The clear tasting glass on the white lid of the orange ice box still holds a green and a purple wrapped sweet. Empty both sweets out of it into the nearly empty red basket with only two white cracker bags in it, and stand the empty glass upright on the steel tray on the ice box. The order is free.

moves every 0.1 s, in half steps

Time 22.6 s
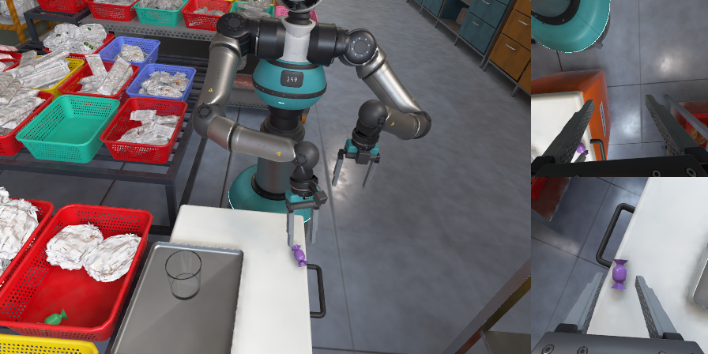C539 R539675400509594468404500473050e474617450 L576660446500600500600500496080e626625484

R498532501500498500500
R501538497499496498500
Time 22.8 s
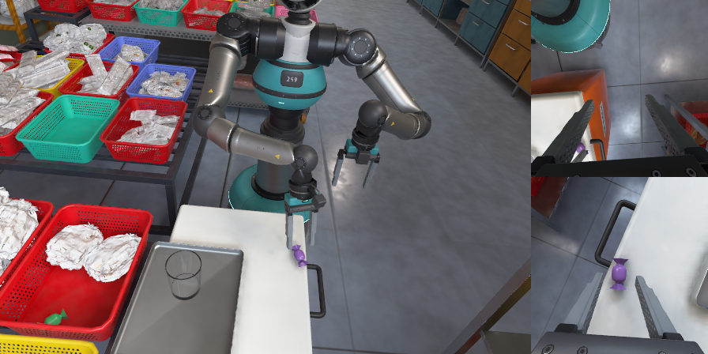C539 R539677401509594468404499472050e474618451 L576660446500600500600500496080e626625484

R503538492
R503534490
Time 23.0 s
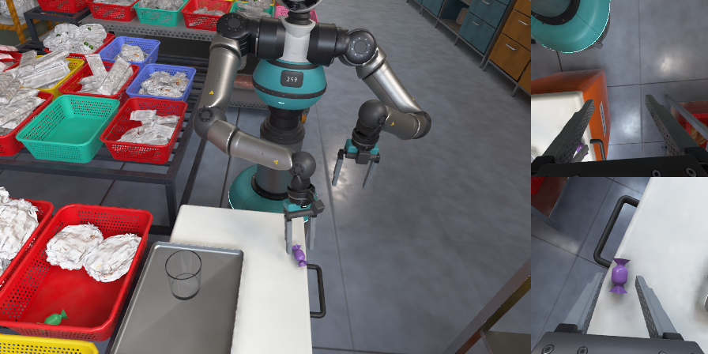C539 R539682400510594468404500471050e475620452 L576660446500600500600500496080e626625484

R503524492
R502516495
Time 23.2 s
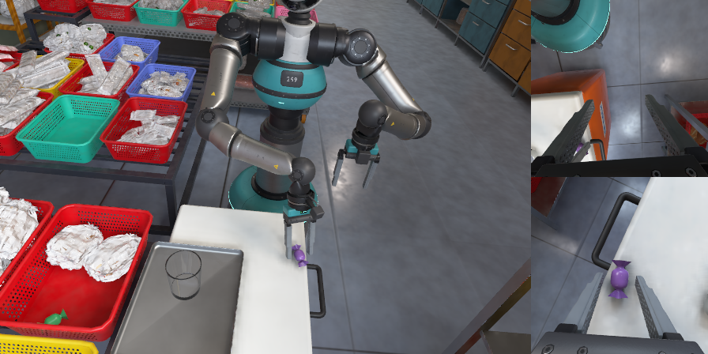C539 R540685399510594468404500471050e476621452 L576660446500600500600500496080e626625484

R501508497
hold
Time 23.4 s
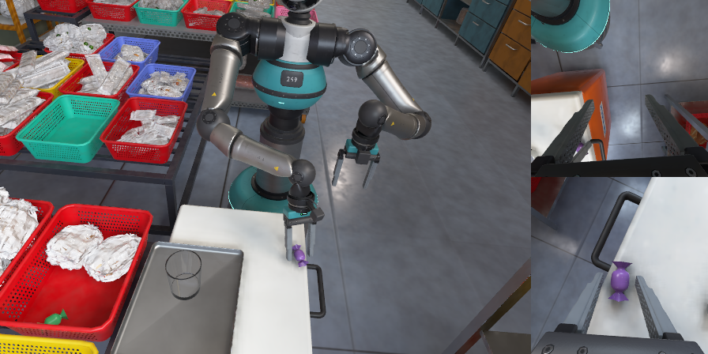C539 R540686399510594468404500471050e477621452 L576660446500600500600500496080e626625484

hold
R500500500500500500469
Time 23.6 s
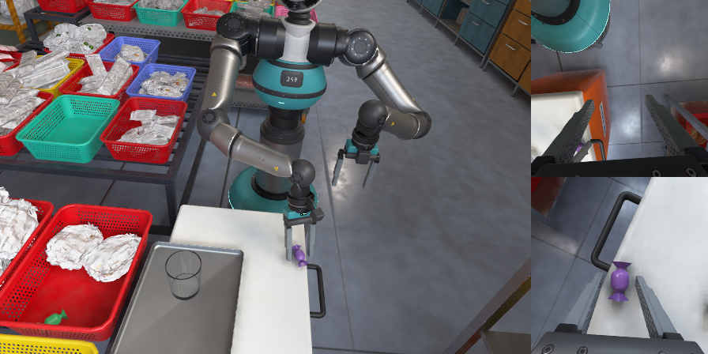C539 R540686399510594468404500471050e477621452 L576660446500600500600500496080e626625484

hold
hold
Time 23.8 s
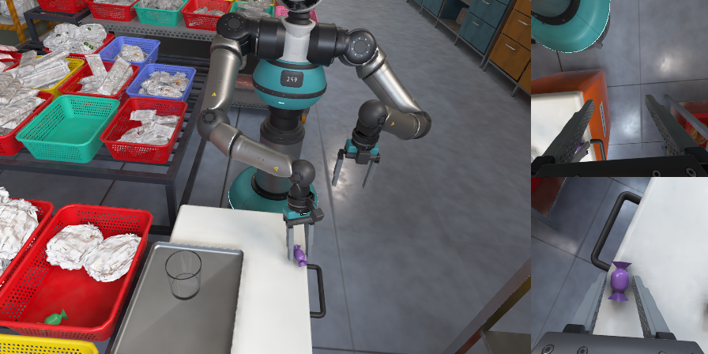C539 R540686399510594468404500471040e477621452 L576660446500600500600500496080e626625484

hold
hold
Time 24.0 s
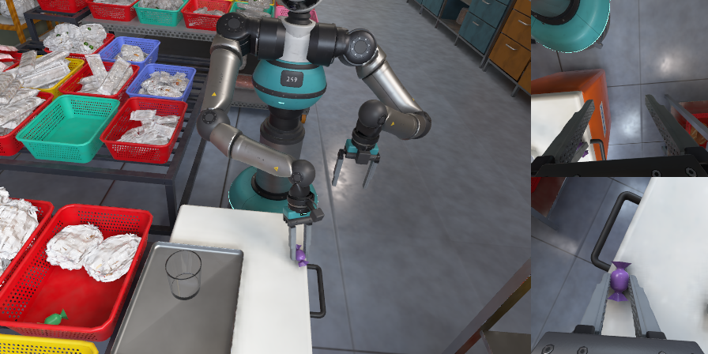C539 R540686399510594468404500471027e477621452 L576660446500600500600500496080e626625484

hold
R500498500
R496488500500500500490
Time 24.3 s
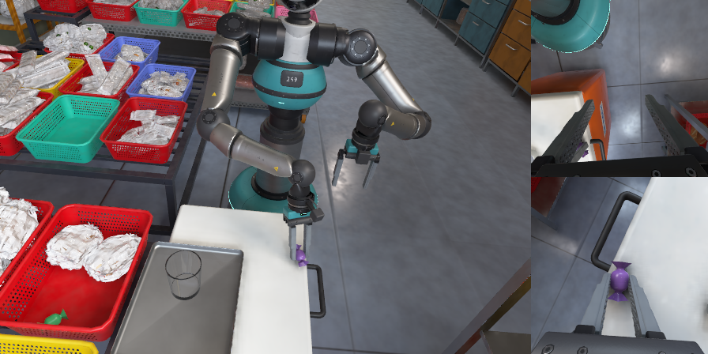C539 R540686399510594468404500471027e477621452 L576660446500600500600500496080e626625484

R491476499
R480458497500502500500
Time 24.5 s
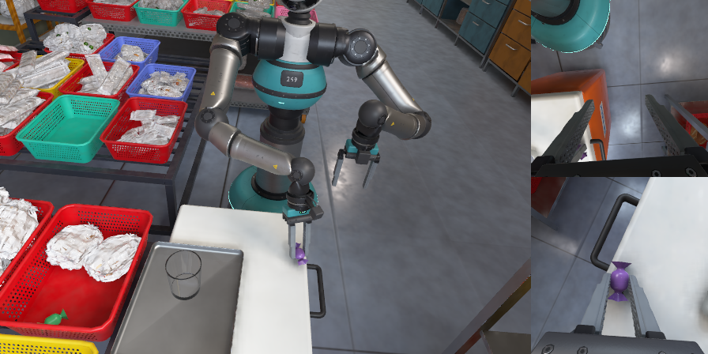C539 R539684399510594468404500471026e475620452 L576660446500600500600500496080e626625484

R468444495498504501500
R447446496496508501500
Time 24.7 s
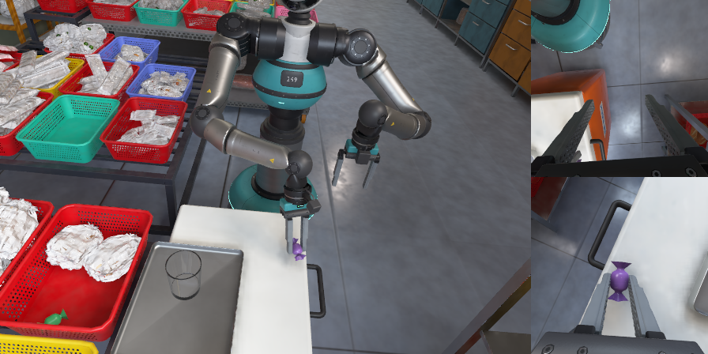C539 R536678398510594467404500472026e472618451 L576660446500600500600500496080e626625484

R430456496494512502500
R407472497490520502500
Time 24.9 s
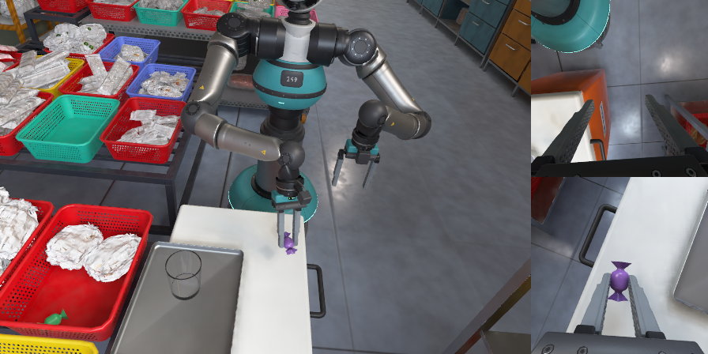C539 R528673398507593464403499476026e465616452 L576660446500600500600500496080e626625484

R390484497488526502500
R377492497486528503500
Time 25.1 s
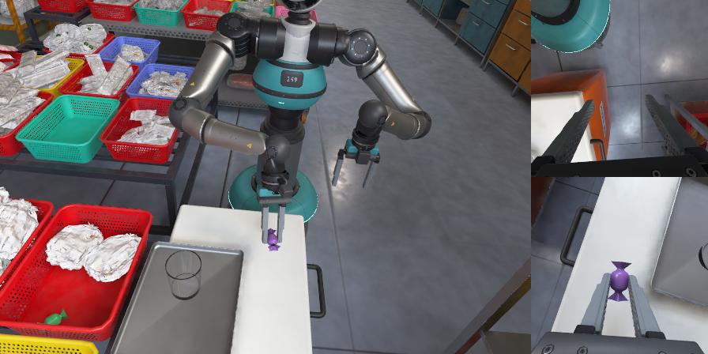C539 R516671398503591459401497486026e456615455 L576660446500600500600500496080e626625484

R376492495486528503500
R380494498486528503500
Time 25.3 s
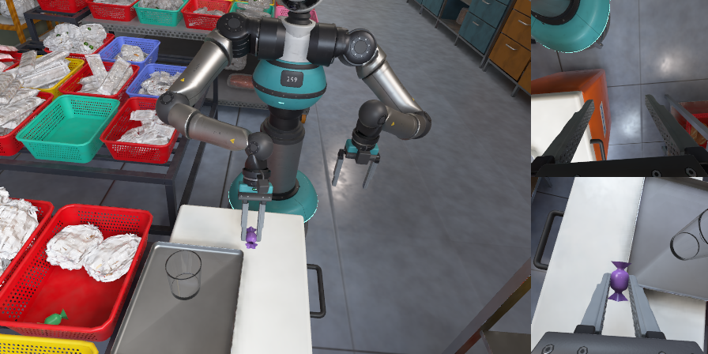C539 R506670397499590455400496494026e447615460 L576660446500600500600500496080e626625484

R386494498485526501500
R382494493485526501500
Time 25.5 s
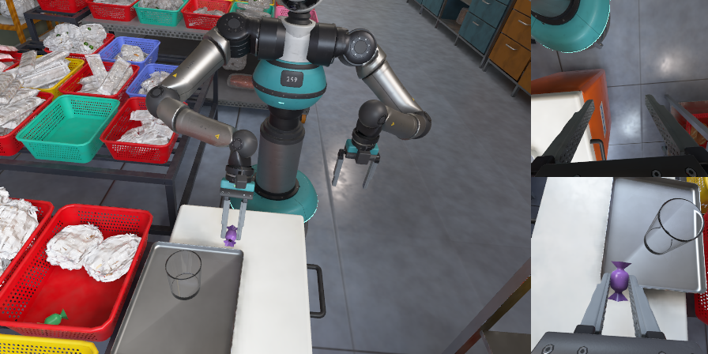C539 R490669397492586450400495507026e440613465 L576660446500600500600500496080e626625484

R378494488488526502500
R382496481488526502500
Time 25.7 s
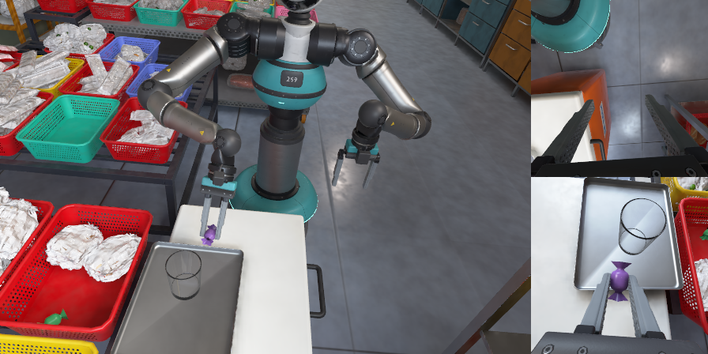C539 R477668396487584447402495517026e434612470 L576660446500600500600500496080e626625484

R383496474488524502500
R385498466488522502500
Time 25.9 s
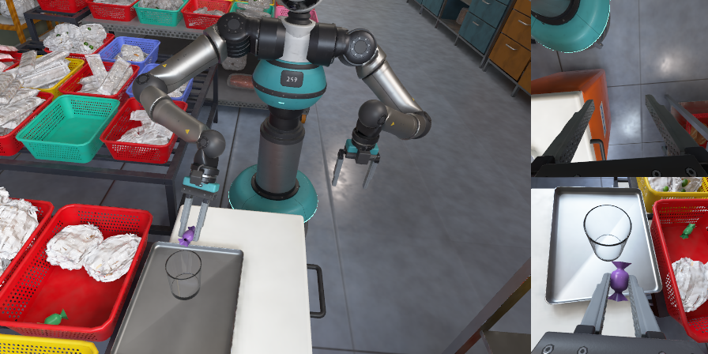C539 R464668393481581445404495526026e430610474 L576660446500600500600500496080e626625484

R386498464488522502500
R388498463488520502500
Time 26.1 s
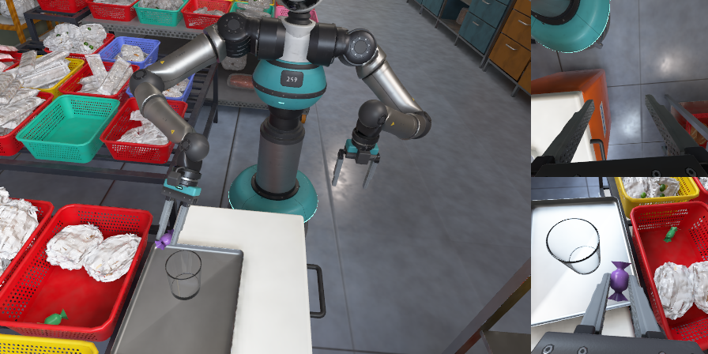C539 R455668390477579444405496532026e427608477 L576660446500600500600500496080e626625484

R388496463488520502500
R392496464490520502500
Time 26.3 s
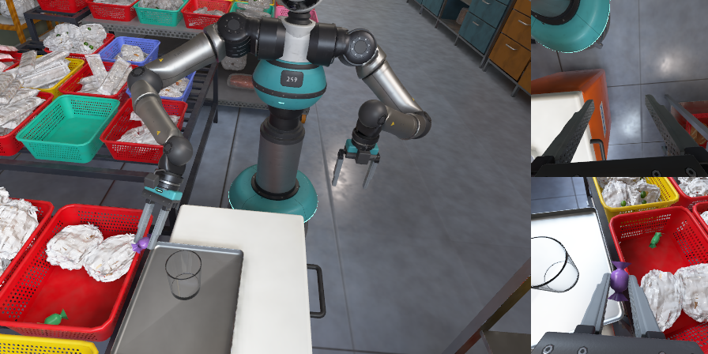C539 R439668385471576442409497541026e426608478 L576660446500600500600500496080e626625484

R397500466490518502500
R404508468490518502500
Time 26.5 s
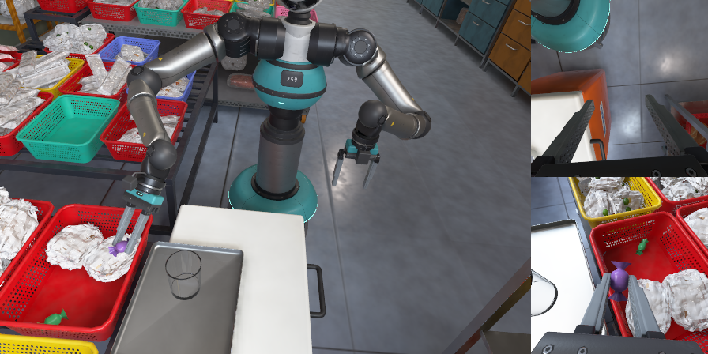C539 R428668381467574441412498548026e426607478 L576660446500600500600500496080e626625484

R413518469492516501500
R437538470494510502500
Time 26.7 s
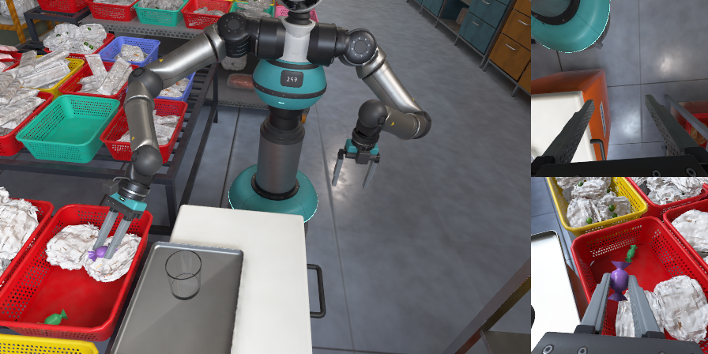C539 R418669378463572442415499553026e427608477 L576660446500600500600500496080e626625484

R458554473496506501500
R477566479
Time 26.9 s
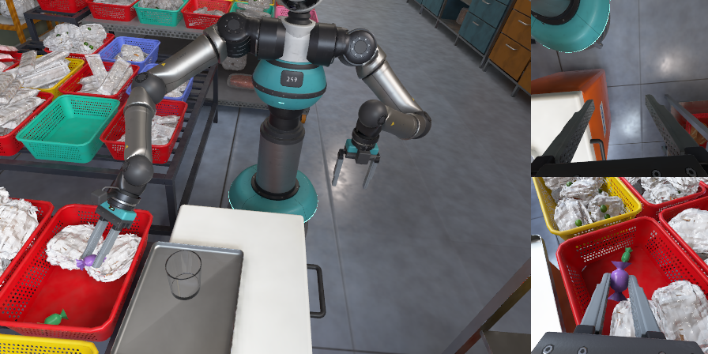C539 R413675375461571441417500555026e431611474 L576660446500600500600500496080e626625484

R487568483
R495560487
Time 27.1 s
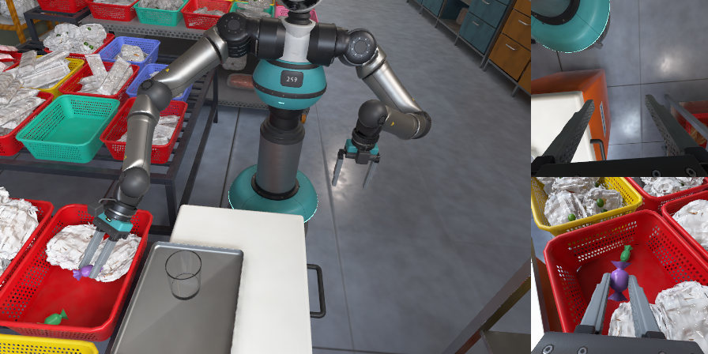C539 R411682373461571441417500556026e435614471 L576660446500600500600500496080e626625484

R498548490
R500530496
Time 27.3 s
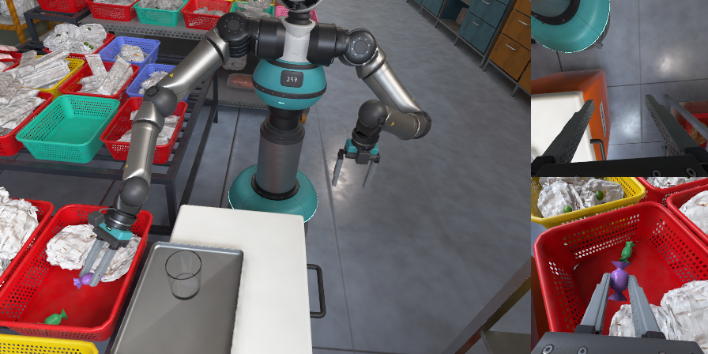C539 R411688372461571441417500556026e439616468 L576660446500600500600500496080e626625484

R500518500
R500508500
